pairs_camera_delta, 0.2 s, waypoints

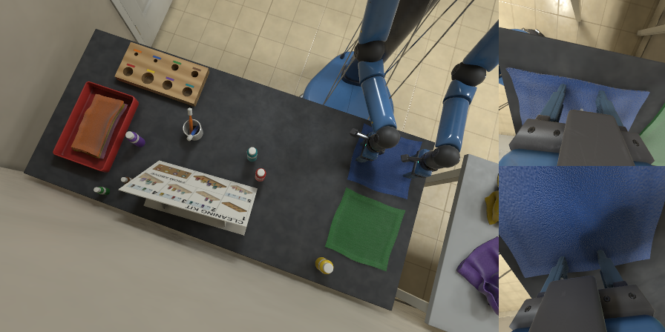R 460 -56 1199, 0 17 98, -33 93 -16, 58. L 649 8 1186, 0 18 98, -33 93 -17, 59. Base. Camera 1188, 0 -18 -98

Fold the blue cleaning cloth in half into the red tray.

R: position x=+0 y=+0 z=+3 | L: position x=+0 y=+1 z=+3 grip=-1 | base forward=+0 left=+0 turn_left=+0.0
